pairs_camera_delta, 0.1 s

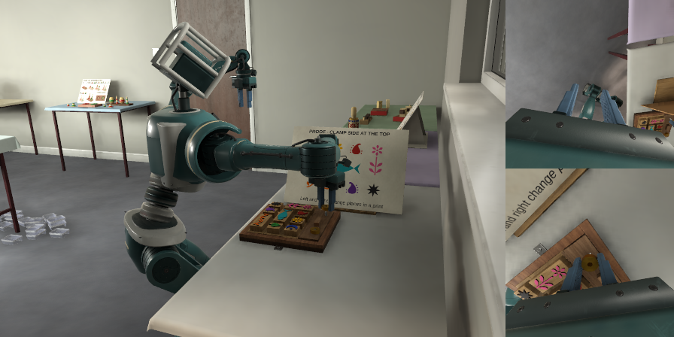R 241 123 1361, 4 96 28, 70 18 -70, 29. L -34 -286 1857, 5 96 29, 71 17 -69, 42. Base. Camera 580, -4 -96 -29

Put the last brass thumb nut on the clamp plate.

R: position x=+0 y=+6 z=+2 grip=-11 | base forward=+0 left=+0 turn_left=+0.0
